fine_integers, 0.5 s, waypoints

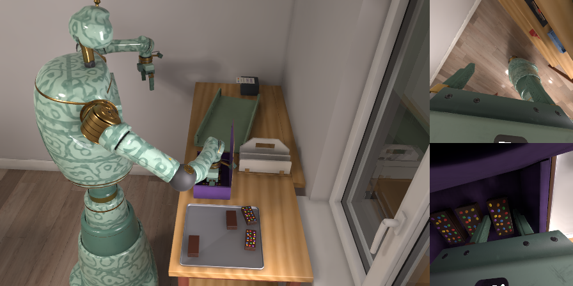R 454 -173 22, 0 0 -100, -34 -94 0, 50. L 303 468 219, 0 0 -100, 17 -98 0, 110. Base. Camera 46 -1289 1129, 28 76 -59, 95 -32 4
45361,-17272,2234,30925,-5424,3,5025,30298,46849,21918,-31297,-2725,11,11000,0,0,0

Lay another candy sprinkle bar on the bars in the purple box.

44044,-19835,9961,30705,-6830,-37,5025,30292,46845,21924,-31294,-2730,1,11000,2,4,1
